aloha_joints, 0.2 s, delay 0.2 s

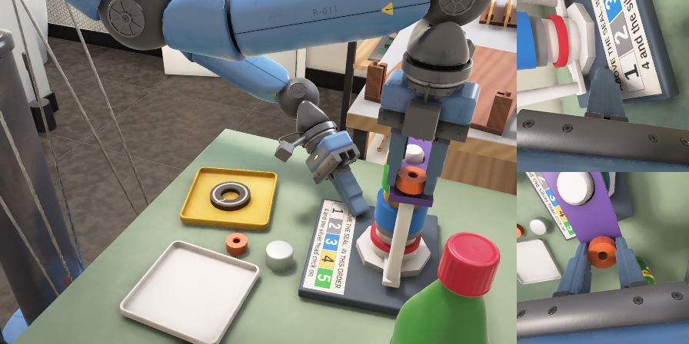R joints -5 47 56 0 -103 104, 682 -168 1059, 0 0 -100, 99 -16 0, 33. L joints -14 14 58 53 -31 24, 617 -17 876, 61 -58 -55, -40 38 -84, 0. Torso joints 806. Base. Camera 644 -693 1418, -23 78 -58, 96 28 -1
[-0.252, 0.248, 1.020, 0.928, -0.533, 0.422, 0.00, -0.079, 0.815, 0.974, -0.002, -1.794, 1.814, 0.35, 0.806, 0.000, 0.000, 0.000]

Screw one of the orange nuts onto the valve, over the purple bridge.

[-0.253, 0.263, 0.980, 0.927, -0.525, 0.415, 0.00, -0.078, 0.823, 0.957, 0.001, -1.784, 2.708, 0.31, 0.805, 0.000, 0.000, 0.000]
